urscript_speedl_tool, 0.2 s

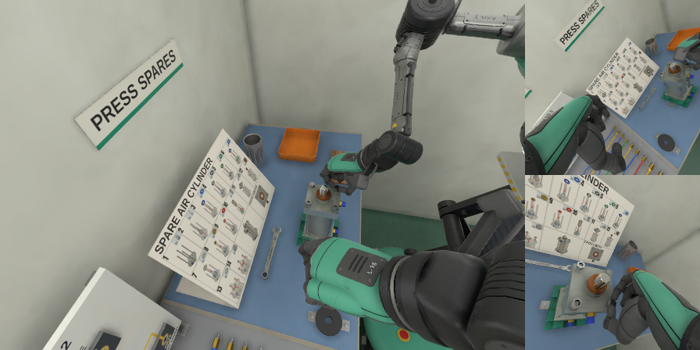R 149 546 423, 1 100 -1, -71 2 70, 2, tips 18 34 106, 19 59 108, 7 43 69, -10 40 62, -21 40 55. L 68 368 116, -1 100 0, 77 1 -64, 32, tips 16 -15 108, 16 -79 108, 6 -43 74, -10 -40 66, -21 -39 59. Base. Camera 729, -7 74 67, 100 10 0

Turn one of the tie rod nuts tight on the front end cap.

speedl(in_tool([-0.003, -0.007, 0.004, -0.01, 0.01, 1.72]), a=5) # right
rq_move(255) # right
set_thumb([0.000, 0.000, 0.000]) # right
set_index([0.000, 0.000, 0.000]) # right
set_middle([0.000, 0.000, -0.014]) # right
set_ring([0.000, 0.000, -0.007]) # right
set_little([0.000, 0.003, -0.007]) # right
speedl(in_tool([0.000, 0.000, 0.000, 0.00, 0.00, 0.00]), a=5) # left
rq_move(171) # left
set_thumb([0.000, 0.000, 0.000]) # left
set_index([0.000, 0.000, 0.000]) # left
set_middle([0.000, 0.000, 0.000]) # left
set_ring([0.000, 0.000, 0.000]) # left
set_little([0.000, 0.000, 0.000]) # left
set_base([0.000, 0.000, 0.00])
